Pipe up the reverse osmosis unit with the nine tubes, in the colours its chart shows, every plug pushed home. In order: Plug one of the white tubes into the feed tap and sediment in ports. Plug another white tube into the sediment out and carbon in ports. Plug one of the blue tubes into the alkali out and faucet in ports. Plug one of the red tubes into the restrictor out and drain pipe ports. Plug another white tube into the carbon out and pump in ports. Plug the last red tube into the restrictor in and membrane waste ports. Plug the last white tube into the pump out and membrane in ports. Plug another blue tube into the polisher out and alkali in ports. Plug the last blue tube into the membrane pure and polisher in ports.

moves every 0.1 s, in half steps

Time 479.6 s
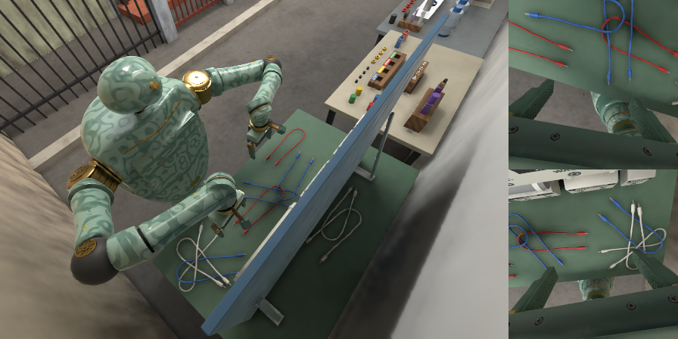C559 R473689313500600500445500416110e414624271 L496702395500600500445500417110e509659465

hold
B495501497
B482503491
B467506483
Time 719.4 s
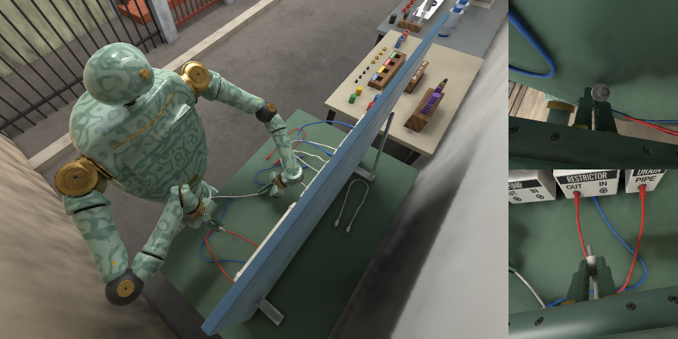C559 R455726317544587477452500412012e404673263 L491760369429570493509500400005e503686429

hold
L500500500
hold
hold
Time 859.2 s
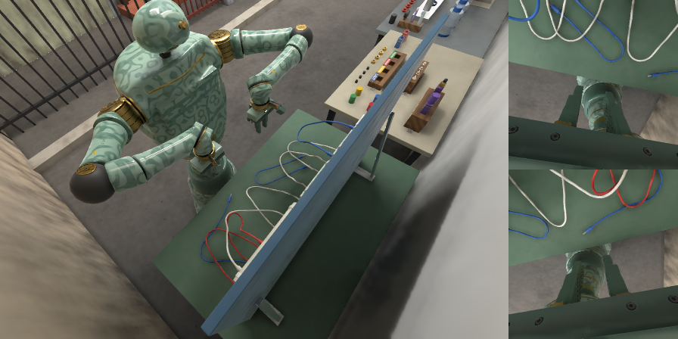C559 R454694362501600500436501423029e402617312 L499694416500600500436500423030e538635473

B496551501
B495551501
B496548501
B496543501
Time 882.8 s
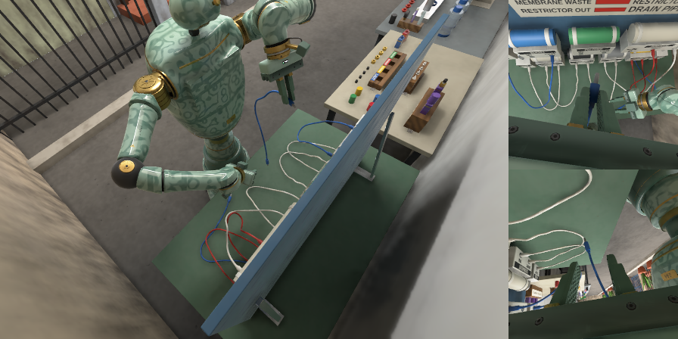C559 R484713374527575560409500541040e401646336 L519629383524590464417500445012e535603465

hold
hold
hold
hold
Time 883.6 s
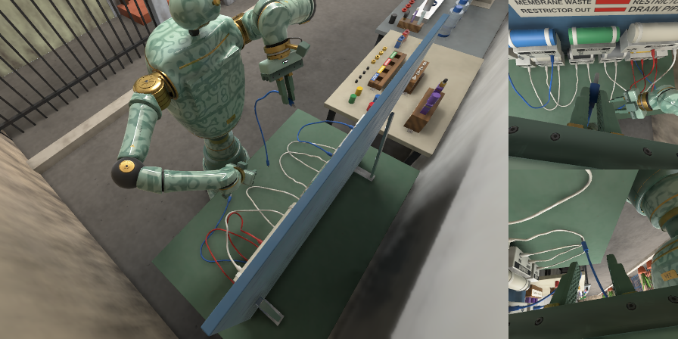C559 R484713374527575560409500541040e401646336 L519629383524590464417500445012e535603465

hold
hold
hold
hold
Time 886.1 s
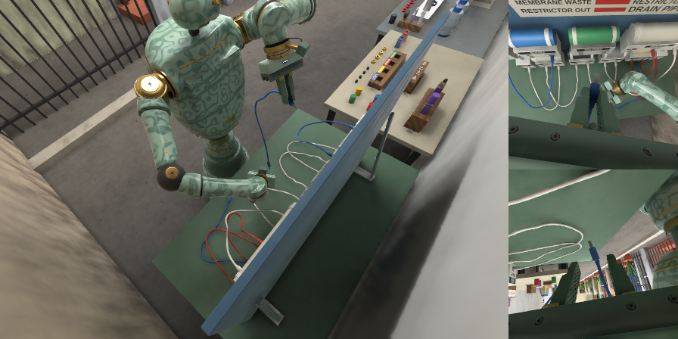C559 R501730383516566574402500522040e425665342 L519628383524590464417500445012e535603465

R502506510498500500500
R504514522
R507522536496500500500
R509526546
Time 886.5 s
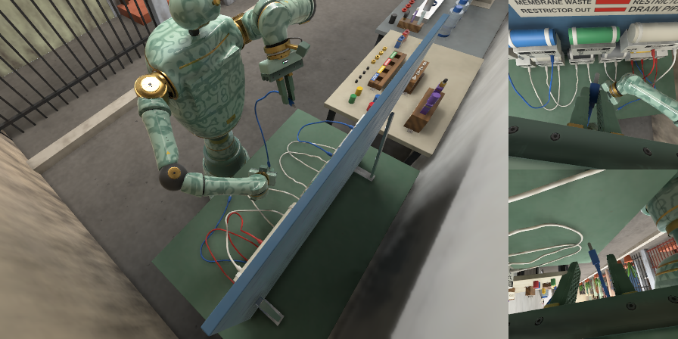C559 R502733387516567572402500522040e426667343 L520629383524590464417500445012e535603465

R511526550496500500500
R509524544
R506516530
R502510518
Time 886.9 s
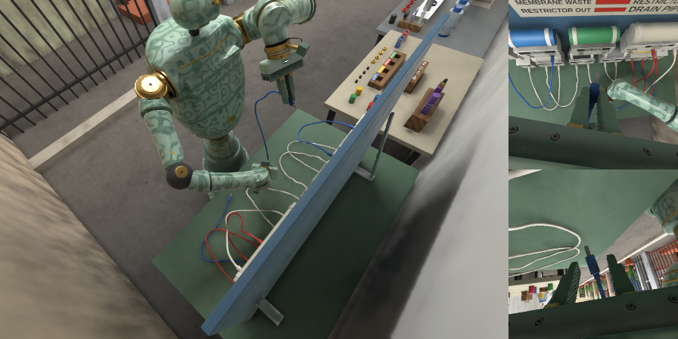C559 R504738396516568571402500522040e430670346 L520629383524590464417500445012e535603465

R500504510
hold
hold
hold
R500502500502500500500
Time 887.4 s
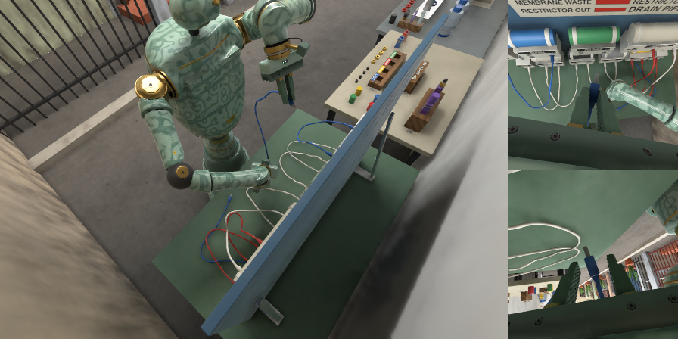C559 R504739398516568571402500522040e430670346 L520629383524590464417500445012e535603465

R500504500502500500460
hold
hold
hold
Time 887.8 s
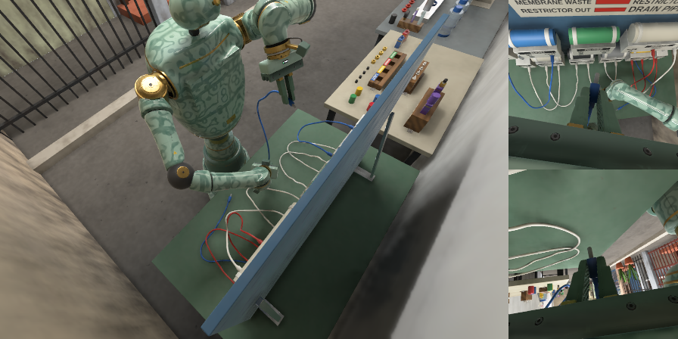C559 R504739398516568572402500522012e430671346 L520629383524590464417500445012e535603465

R498498498 L500500502
R498494494496496500500 L506508508
R498488488490490502500 L512522516500498500500
R498476480480482504500 L527542532500494500500
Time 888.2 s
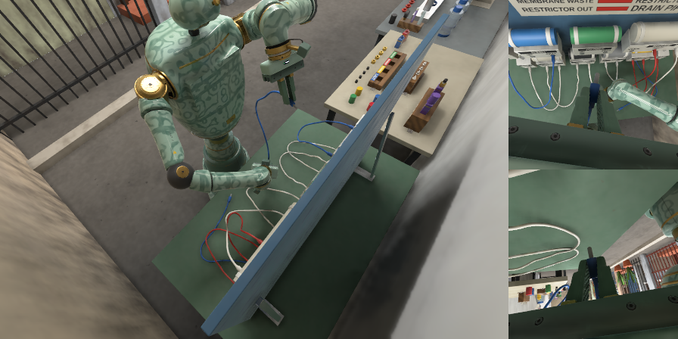C559 R504738396514570570402500519012e431669346 L521631384524590464417500444012e537605466

R495466468472476504500 L539558545500492502500
R493458460464470503500 L549574555500490502500
R493452454460466501500 L555584561502490500500
R493450450456462499500 L559590565502488500500
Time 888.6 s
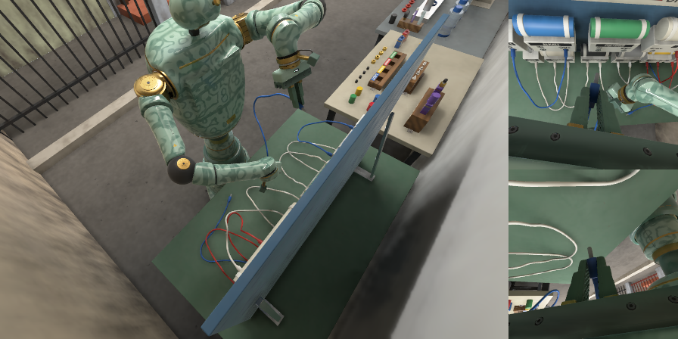C559 R503730387500585552400501498012e436657344 L531646395526590465421500439012e548613478

R493450450456462497500 L559590567502488500500e545562567
R493448450456462495500 L557590567502488500500e539564569
R493448450458464491500 L557590567502488500500e533564569
R493448450458464489500 L557590565502488500500
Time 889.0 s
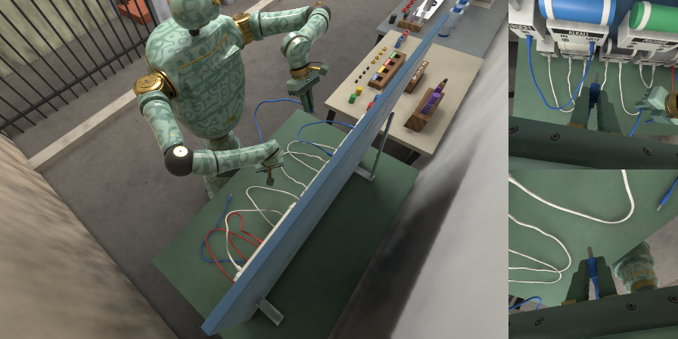C559 R502719376494597522405501470012e438643344 L544666409529590468426500432012e556627493

R493450450460462485500 L557590565502488500500
R495448450462462483500 L559588567502488500500
R493448450462464481500 L557588565502488500500
R493448450464464477500 L549578559500490500500
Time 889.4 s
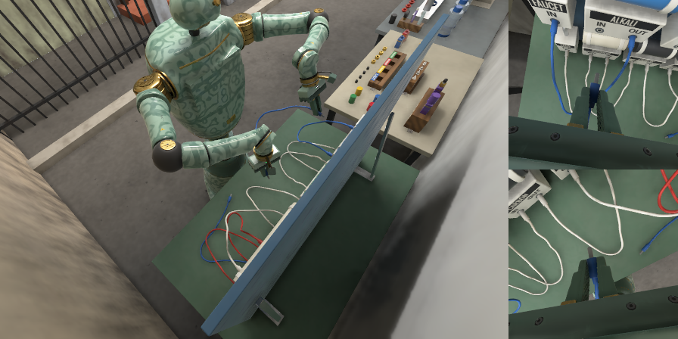C559 R501708365505600493416500445012e433634342 L556685423531591471433500426012e559640508

R495450452468464475500 L541566549500492500500
R495456458472468474500 L529544534500494500500
R495460464476472476500 L516526520502496500500
R496472472484480484500 L508512510
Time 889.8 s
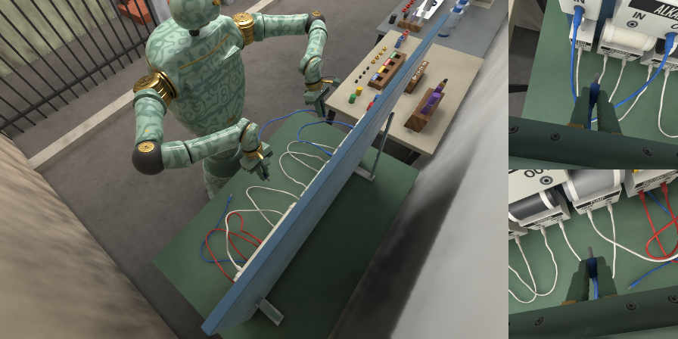C559 R500698356527593476432500427012e421632338 L563696431532591473436500423012e558646517

R498482482490488490500
hold
R500498500498498498500
hold
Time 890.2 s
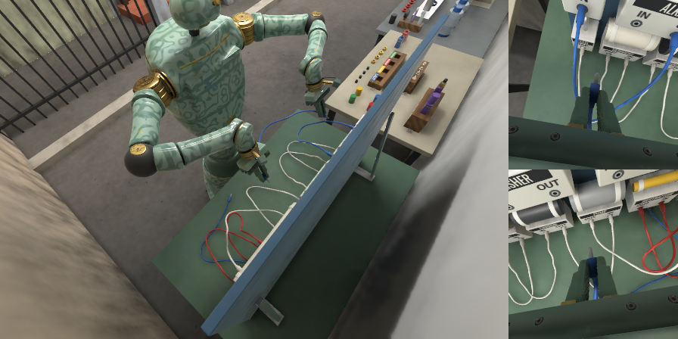C559 R500696354533591473436500423012e418632337 L563696431532591473436500423012e558646517

R498498500
hold
hold
hold
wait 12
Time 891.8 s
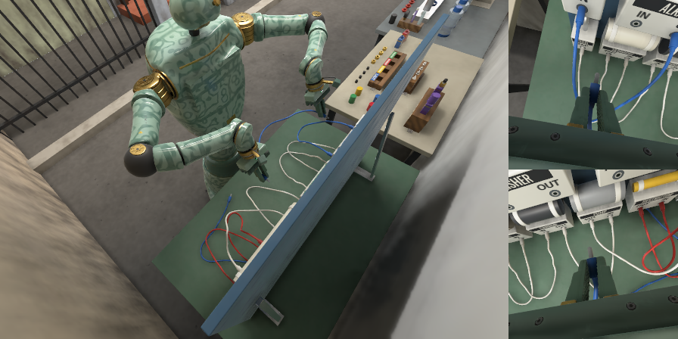C559 R500696354533590473436500423012e417632337 L563696431532591473436500423012e558646517

R510500496498500498500 L506498490498500498500
R524504488496500494500 L514498478496500496500
R540512477494500492500e522510504 L525504462496500494500
R552518471492500490500e530516506 L535510451494500492500
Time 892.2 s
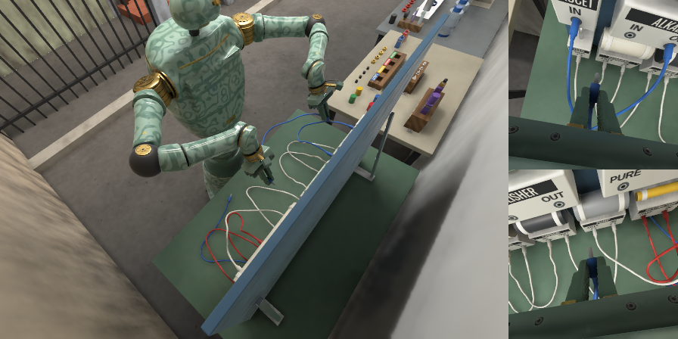C559 R506698350536588470436500423012e420633338 L567697425535589471436500423012e559647513

R554522471492498490500e528518506 L537516449494500492500
R548524473494500490500e526524506 L535520453494500494500
R532520481496500492500 L523518468
R518514490 L514514482498502496500
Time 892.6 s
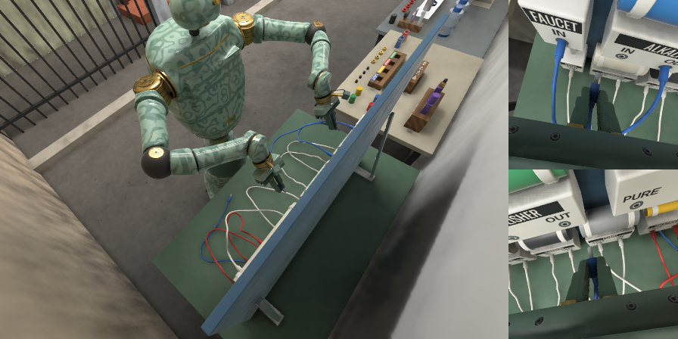C559 R515703345541585466436500423012e426638339 L574701416538587469437500423012e559650506

R508506496 L506506494
hold
hold
hold
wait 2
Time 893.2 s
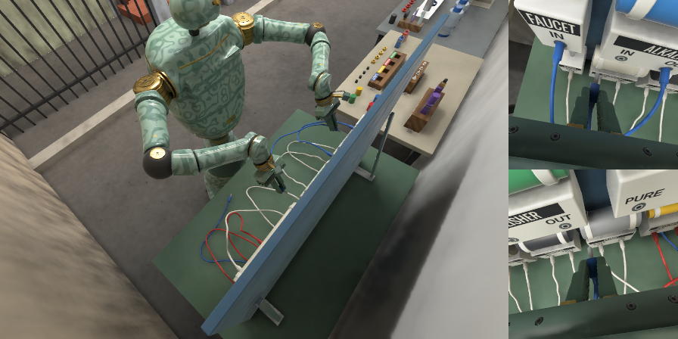C559 R515704345541585466436500423012e426639339 L574701416539587468436500423012e559651506

hold
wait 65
R512504504 L496506488
R526510508 L494512472
R542518509500500502500 L491518458
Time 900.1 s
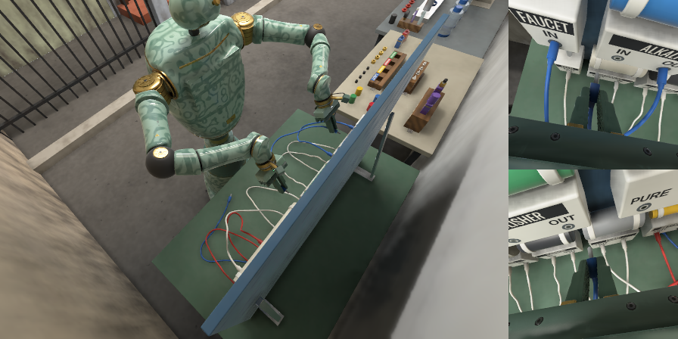C559 R518705346541585466436500423012e429639340 L574703413539587468436500423012e558652503

R550520509502500502500 L493520452
R546514505 L501514462
R534506497 L510504474498500500500
R524500490 L514498482
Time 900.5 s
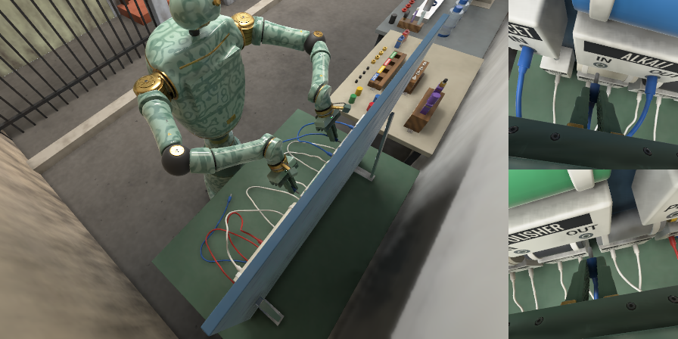C559 R527708346540586467436500423012e438642344 L574706404538587468436500423012e557654494

R518498486 L516498486
R518498486 L516500488
R516498486 L516500488
R514500488 L518500488
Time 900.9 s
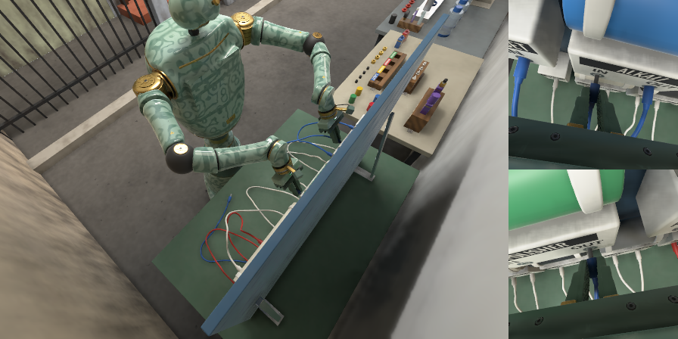C559 R531708344540586467436500423012e441643345 L577705402538587468436500423012e557654492

R514500490 L514502490
hold
hold
hold
R500498498
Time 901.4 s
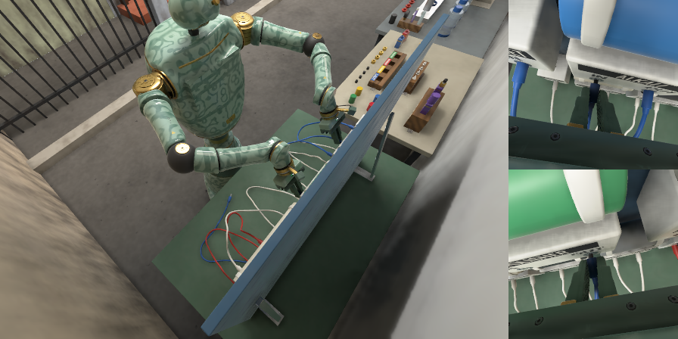C559 R532708343540586467436500423012e441643345 L578705401538587468436500423012e556654491

R498498500500500500510
R498498502500500500508
hold
hold
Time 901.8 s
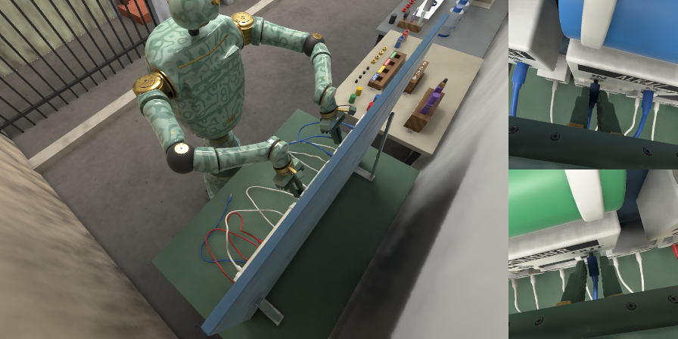C559 R532708343540586467436500423020e441643345 L578705401538587468436500423012e556654491

hold
R500500500
R498498500502500502500
R496496502
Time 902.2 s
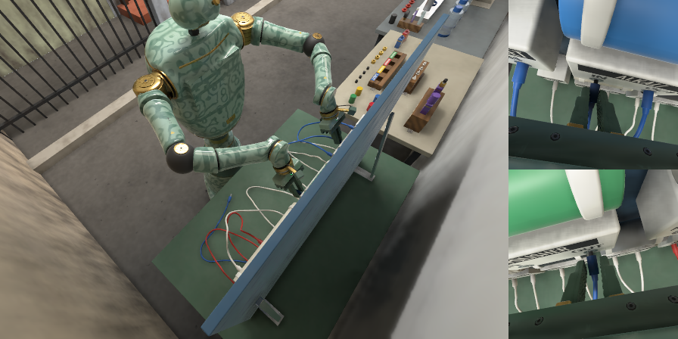C559 R531707343540586468436500423020e441643345 L578705401538587468436500423012e556654491

R498496502500500502500
R500498500500500502500
hold
hold
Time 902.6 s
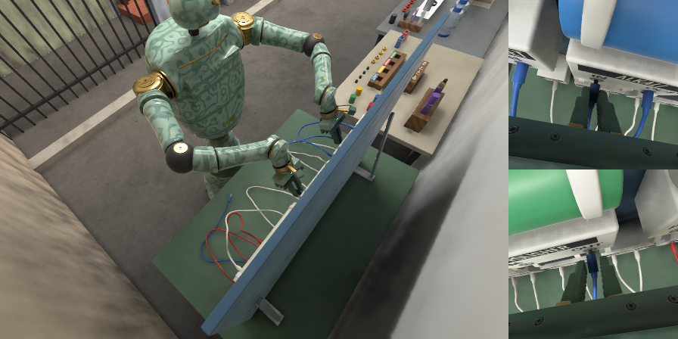C559 R531707344539586468436500423020e441642345 L578705401538587468436500423012e556654491

hold
R500502498500500500479
hold
hold
hold
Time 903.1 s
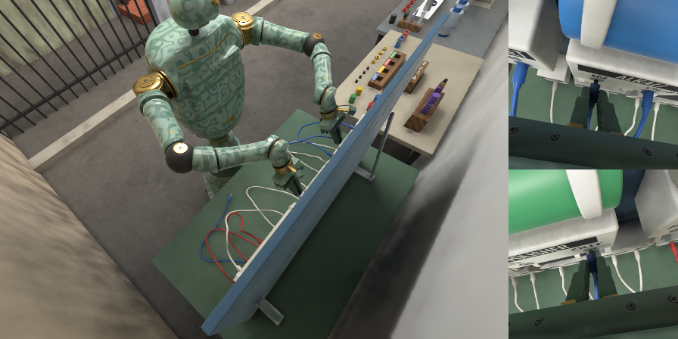C559 R531707344539586468436500423012e441642345 L578705401538587468436500423012e556654491

R506500496502500502500
R510498492504500504500
R516498488504500506500
R520498484502500504500
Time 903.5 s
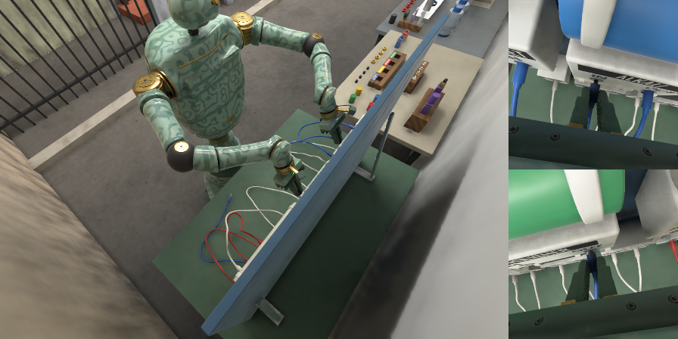C559 R531707343536589470436500423012e442642346 L578705401538587468436500423012e556654491

R522500484 L508500494498500498500
R522502484496500494500 L510500492496500494500
R516502486492500490500 L514500488494500492500
R514504484490500486500 L518500484492500490500
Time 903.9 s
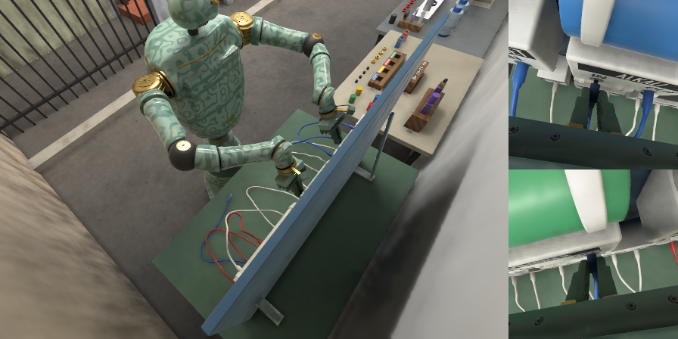C559 R532707343536588470436500423012e443643346 L578706401540585467436500423012e556655491

R514504484490500486500e490500494 L522500482
R514506486 L524500482498500498500
R514506486498500498500 L524502482502500502500
R516504488502500504500 L524502484504500504500
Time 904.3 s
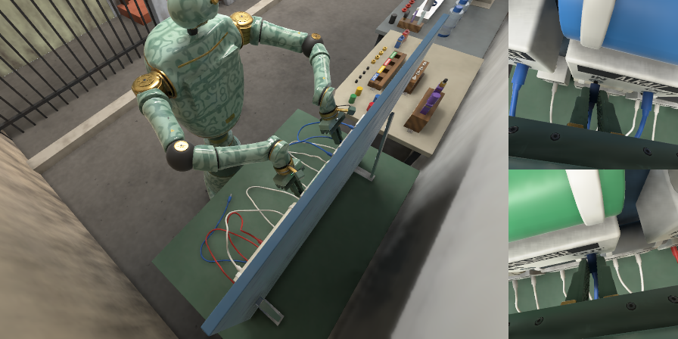C559 R532707343540585467437500423012e442642346 L578705401539586468436500423013e556655490

R516504488504500504500 L522504484502500504500
L518504486
hold
hold
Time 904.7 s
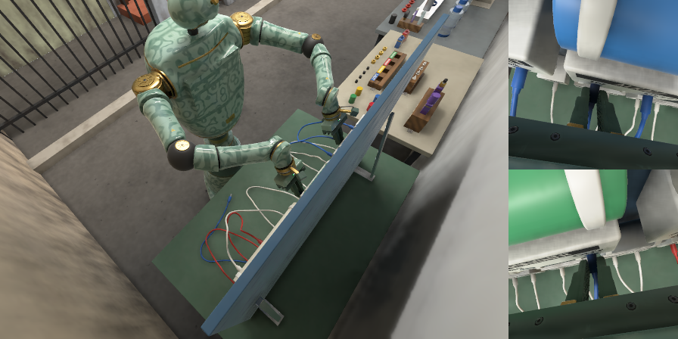C559 R532707343538587469436500423012e443642346 L579705400537588469436500423012e556654488

hold
hold
R506502494 L506502494
R498500500498500498517 L498498500496500496517
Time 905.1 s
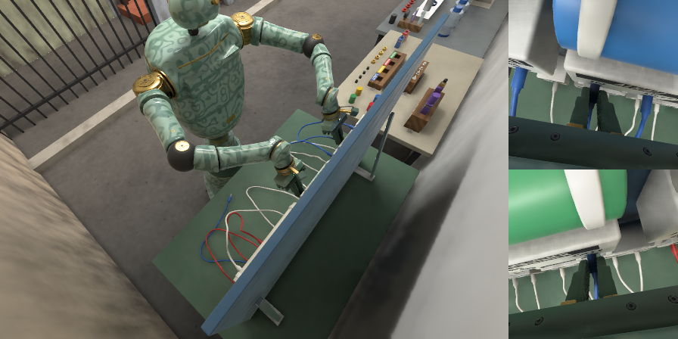C559 R532707343538587469436500423012e442642346 L579705400538587469437500423015e556654489

R496498502 L496498502
hold
hold
hold
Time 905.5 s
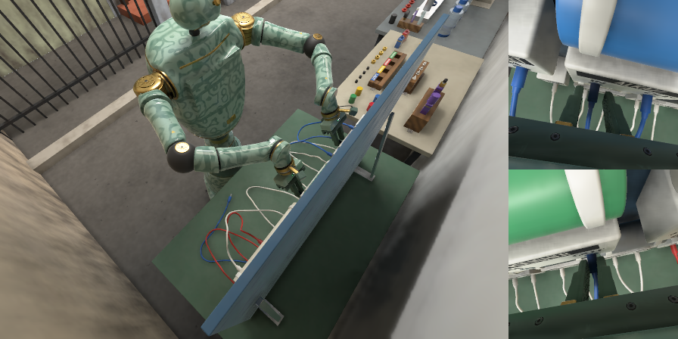C559 R532707343539587468437500423017e441642345 L579705400539586468436500423029e556654490

hold
hold
hold
hold
R496494504 L498492502
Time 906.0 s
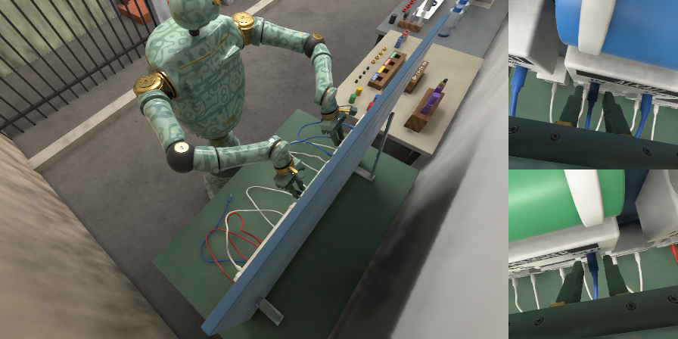C559 R532706343539586468436500423029e441641345 L579705400539586468436500423029e556654491

R492486506 L492484506
R482472512 L484470512
R472460522502500502500 L472460520502500502500
R457456535504500506500 L457456533504500506500
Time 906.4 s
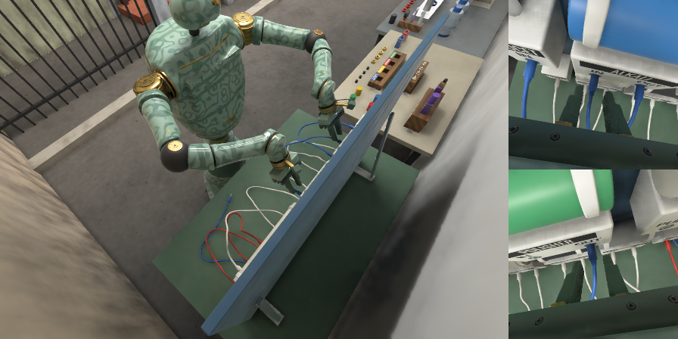C559 R527700346538587469437500423029e438638344 L574698404538587468436500423029e557651493

R441460547508500510500 L439460543506500508500
R425472557510500514500 L425472553510500514500
R415484565514500518500e470460492 L413486559514500518500
R409494571516500522500e474464494 L405494562516500520500
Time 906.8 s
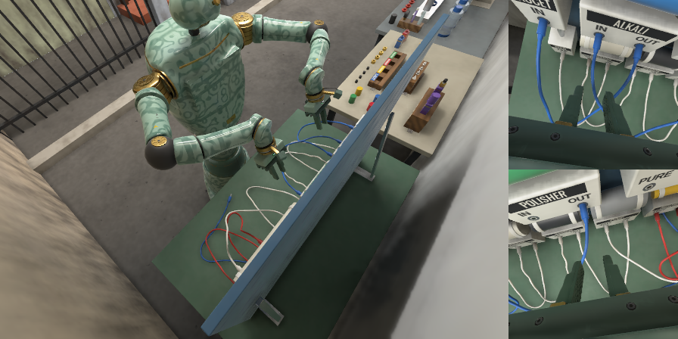C559 R511694359530593476437500423029e431630341 L558693415529592475436499423029e559646499

R407498573516500522500 L401500564518500522500
R405500574518502522500 L401502566520500522500
R405500574518502524500 L401502566518500522500
R405500574518500524500 L401502566518500524500
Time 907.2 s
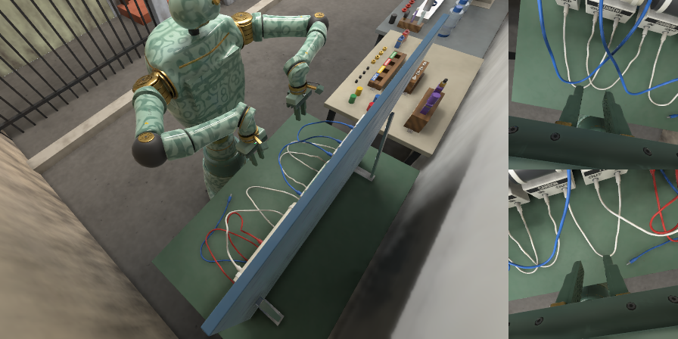C559 R492694374515598488436500423029e426625340 L537694429515598487436500423029e559640502

R407500573516500524500 L403502566518500522500
R417500563514500520500 L413500557516500520500
R431500553514500516500 L429500547514500518500
R451502539510500514500 L449502533510500512500
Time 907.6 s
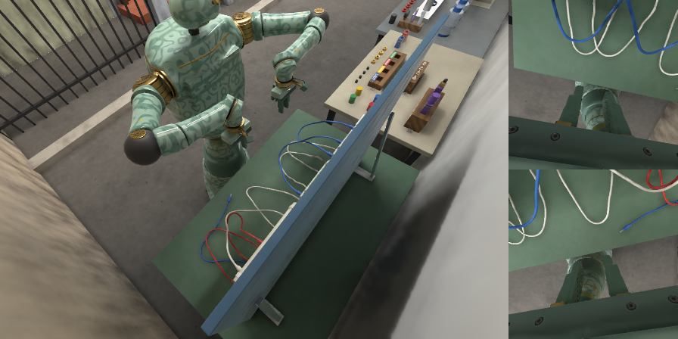C559 R476694387503600498436500423029e422622340 L521694441503600498437500423029e559636503

R468502525506500510500 L468502521506500508500
R484500512 L484500510
hold
hold
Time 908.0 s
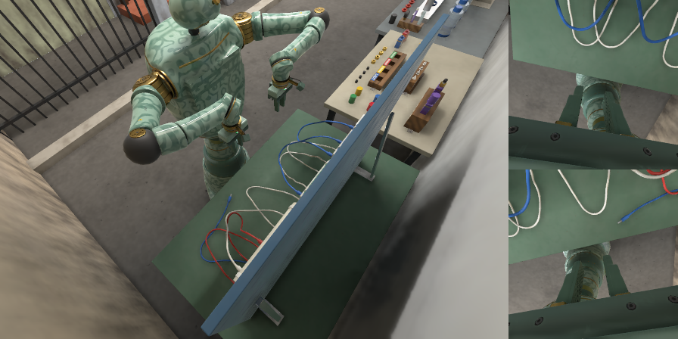C559 R473694389500600499436500423029e422621340 L518694443500600499437500423029e559636503

hold
hold
B498496500
B496488500
B493478500
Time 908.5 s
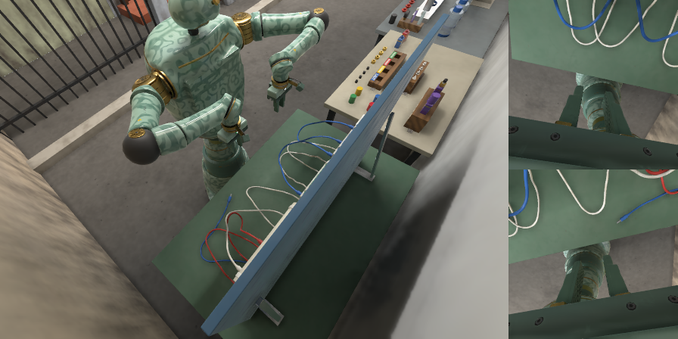C559 R472694388500600499436499423029e420621339 L516694442500600499437499423029e557636501

B490470500
B488464500
B486460500
B485458500
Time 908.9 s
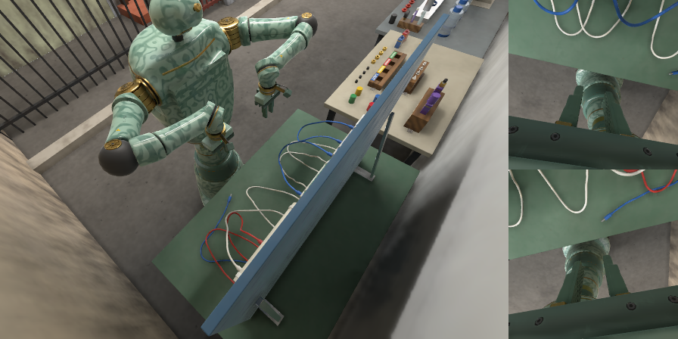C559 R458694380500600499436500423029e407621331 L503694433500600499437500423029e544636493

B486457500
B486459500
B487463500
B490469500
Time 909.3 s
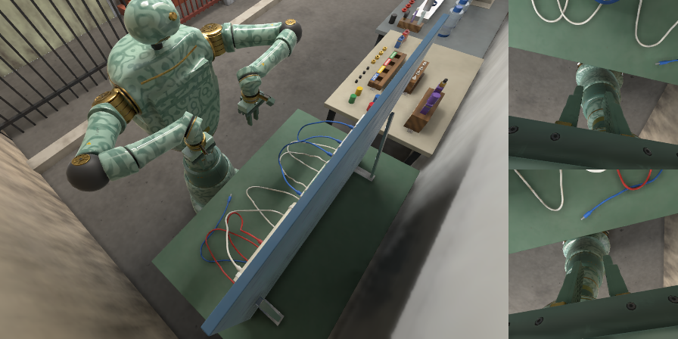C559 R442694370500600500436500423029e391621322 L487694424500600500437500423029e528636484

L502500504 B492476501
B495485500
hold
hold
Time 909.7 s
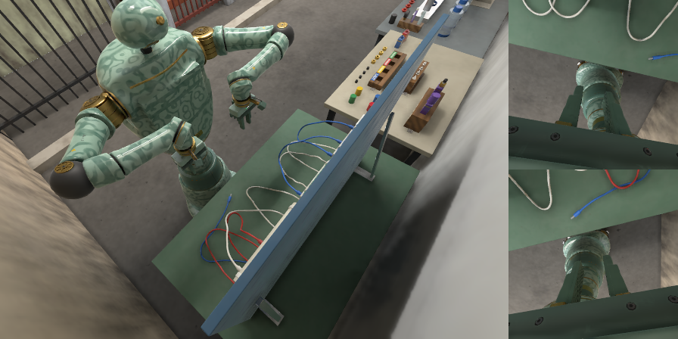C559 R436694366500600500436500423029e385621318 L480694420501600500437500423029e522636480

hold
hold
hold
R500506500500494498500 L502498502502496502500
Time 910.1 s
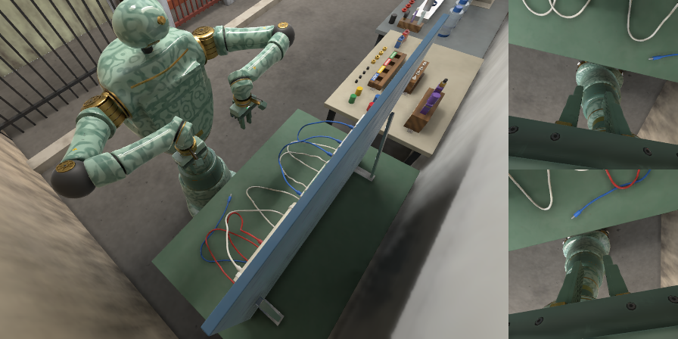C559 R436694366500600500436500423029e385621318 L481694420500600499437500423029e522636480

R506512500498488496500 L512496506504488506510
R510524498496478494500 L522494510506478510500
R512534496494466492500 L528492512510470516500
R514546494494458488500 L534490515512464520500
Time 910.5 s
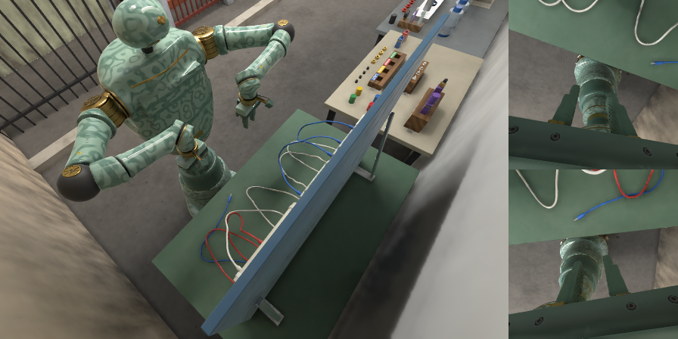C559 R438699366504600497450500414029e386626317 L485693422493600504449500414039e522635484

R516552494494452486500 L540488517512458524500
R518554494494448484500 L542488519510454526500
R520554494496448484500 L542488519506454526500
R520554494498448482500 L542488519504454528500
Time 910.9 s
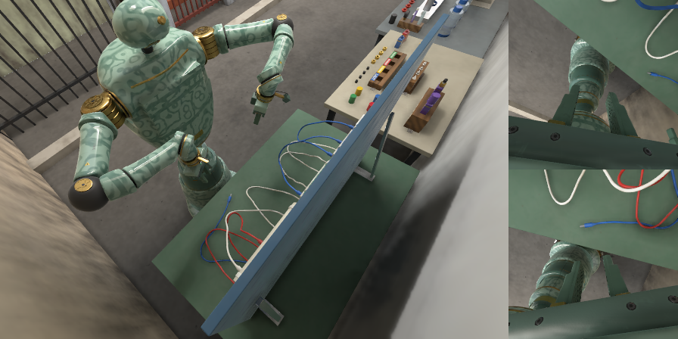C559 R442711364516599498484500401029e384638315 L494691425473596505479500402039e521635494

R518554494500448482500 L542488517504454528500
R518554494500448482500 L540488517500454528500
R518554492502448482500 L540488517498456526500
R518554494504448484500 L536490517496462522500
